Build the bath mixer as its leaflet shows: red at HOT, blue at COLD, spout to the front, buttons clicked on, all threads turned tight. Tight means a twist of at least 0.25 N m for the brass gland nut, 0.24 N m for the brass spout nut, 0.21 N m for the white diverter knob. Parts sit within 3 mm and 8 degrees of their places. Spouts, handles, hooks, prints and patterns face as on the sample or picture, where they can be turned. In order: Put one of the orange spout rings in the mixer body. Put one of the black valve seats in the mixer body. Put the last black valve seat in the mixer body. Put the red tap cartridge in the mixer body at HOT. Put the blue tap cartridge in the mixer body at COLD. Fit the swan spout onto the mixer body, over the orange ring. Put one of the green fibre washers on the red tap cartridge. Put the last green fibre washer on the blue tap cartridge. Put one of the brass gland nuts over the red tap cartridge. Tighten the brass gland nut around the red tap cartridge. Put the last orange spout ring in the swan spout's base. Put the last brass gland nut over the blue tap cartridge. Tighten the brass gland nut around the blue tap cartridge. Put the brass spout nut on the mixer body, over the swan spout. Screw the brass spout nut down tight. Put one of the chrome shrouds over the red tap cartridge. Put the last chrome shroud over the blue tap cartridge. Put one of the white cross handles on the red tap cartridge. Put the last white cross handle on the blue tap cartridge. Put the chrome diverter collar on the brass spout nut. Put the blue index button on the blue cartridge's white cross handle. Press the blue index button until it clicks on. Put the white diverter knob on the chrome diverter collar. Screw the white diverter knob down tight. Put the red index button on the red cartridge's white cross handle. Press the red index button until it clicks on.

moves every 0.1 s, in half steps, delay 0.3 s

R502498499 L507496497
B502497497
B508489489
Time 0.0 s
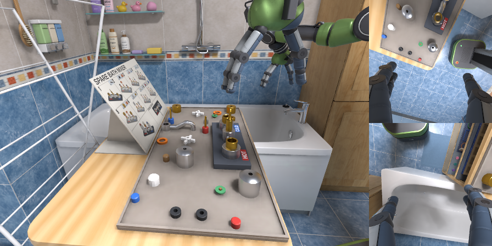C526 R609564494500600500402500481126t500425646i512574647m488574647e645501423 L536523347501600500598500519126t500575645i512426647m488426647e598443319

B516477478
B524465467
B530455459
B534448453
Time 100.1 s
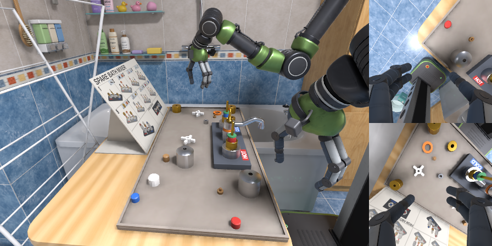C526 R508556470501600500556500417063t500460646i512539647m488539647e597534454 L554564334500600500448500586074t500546645i512455646m488455647e637546346

R417590602501526502500
R432590584501524502500
R451582562501518502500
R471568537
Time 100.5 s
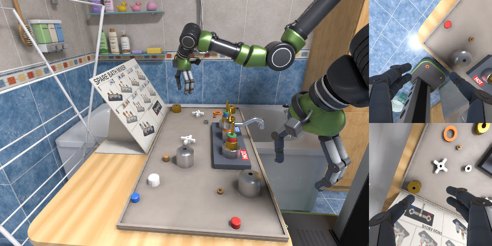C526 R493568487501600499544499410063t500460646i512539647m488539647e586526461 L554564334500600500448500586074t500546645i512455646m488455647e637546346

R487548516
R498528505
hold
hold
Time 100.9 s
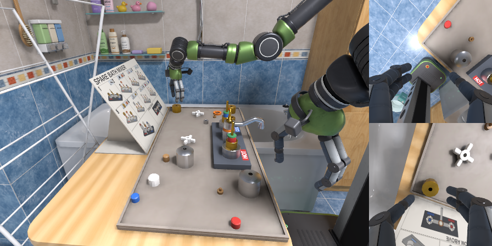C526 R487580495501600499537499407063t500460646i512539647m488539647e579519464 L554564334500600500448500586074t500546645i512455646m488455647e637546346

hold
hold
hold
R504512499t500505500i500495500m500495500
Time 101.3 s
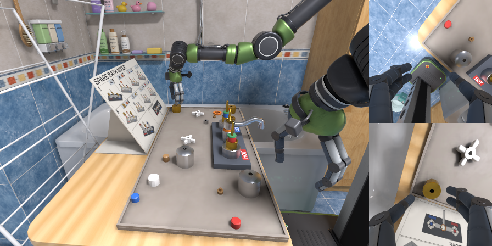C526 R487581495500600500536500407063t500460646i512539647m488539647e578519465 L554564334500600500448500586074t500546645i512455646m488455647e637546346

R506524498
R506536498500502500500t500505500i500495500m500495500
R504540499t500505500i500495500m500495500
R504534499t500505500i500495500m500495500
R502526499t500506500i500495500m500495500
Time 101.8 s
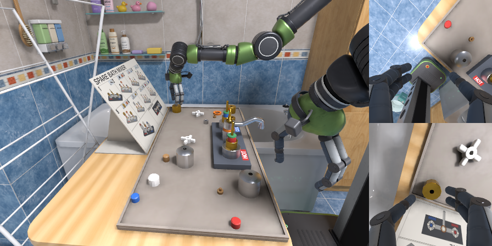C526 R487584495500600500536500407055t500463646i512535647m488536647e579519464 L554564334500600500448500586074t500546645i512455646m488455647e637546346

Rt500506500i500494500m500495500
Rt500506500i500494500m500495500
R502502499t500506500i500498500m500495500
Rt500502499i500498499m500499500
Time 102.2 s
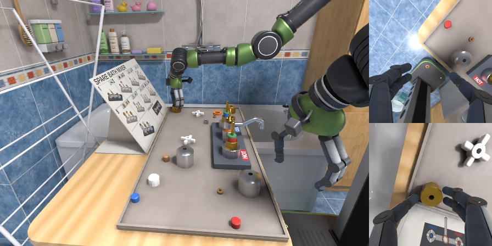C526 R487589495500600500536500407044t500470646i512530647m488530647e578518465 L554564334500600500448500586074t500546645i512455646m488455647e637546346

Rt500508497i500493498m500495498
Rt500514495i500488497m500490497
Rt500518494i500486496m500487496
Rt500517495m500488497
Rt500511497i500490498m500492498
